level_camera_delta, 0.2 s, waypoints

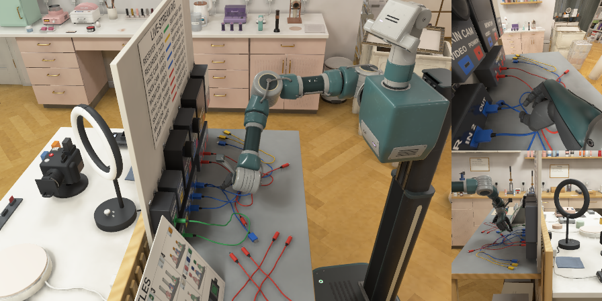R -33 899 1056, -55 79 28, 45 -1 89, 4, tips 15 33 123, 16 60 124, 6 44 74, -10 40 66, -21 39 59. Base. Camera 972, -2 58 81, 100 3 0

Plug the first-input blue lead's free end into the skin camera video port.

R491520504500501500496t501507498i501493498m500500498r500500499l500500499 B500500500
